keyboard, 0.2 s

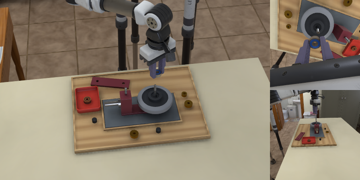R 61 1036 1063, 0 100 0, -79 0 -61, 25. Base. Camera 1227, -1 73 69, 100 1 0

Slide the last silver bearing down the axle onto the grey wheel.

> a4 r4 s6 x25
